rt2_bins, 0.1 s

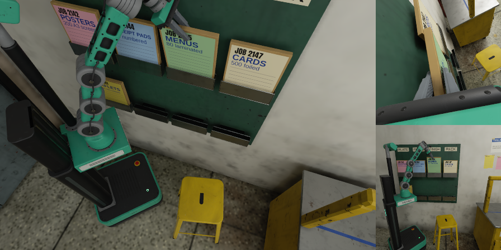R 542 -65 1544, 58 -22 -78, -68 -66 -32, 24. Camera 221 -720 2061, 24 47 -85, 90 -44 1

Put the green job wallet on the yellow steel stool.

0 118 118 131 128 128 128 255
